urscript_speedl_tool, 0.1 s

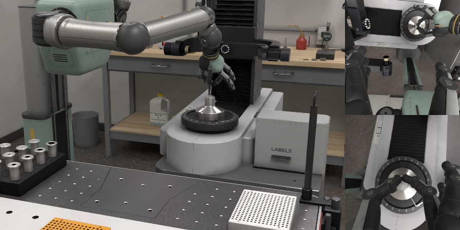R 149 401 1813, 9 80 59, 99 0 -15, 0, tips 0 -10 144, 23 79 144, 0 6 147, -23 79 144. L 119 131 1910, 0 100 0, -33 0 -94, 126, tips 0 76 145, 23 -74 147, 0 -74 147, -23 -74 147. Camera 597, 0 28 96, 100 0 0

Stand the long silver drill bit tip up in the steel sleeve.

speedl(in_tool([-0.005, 0.001, 0.002, 0.00, 0.00, 0.00]), a=5) # right
rq_move(255) # right
set_thumb([0.000, 0.000, 0.000]) # right
set_index([0.000, 0.000, 0.000]) # right
set_middle([0.000, 0.000, 0.000]) # right
set_ring([0.000, 0.000, 0.000]) # right
speedl(in_tool([0.000, 0.000, 0.000, 0.00, 0.00, 0.00]), a=5) # left
rq_move(0) # left
set_thumb([0.000, 0.000, 0.000]) # left
set_index([0.000, 0.000, 0.000]) # left
set_middle([0.000, 0.000, 0.000]) # left
set_ring([0.000, 0.000, 0.000]) # left
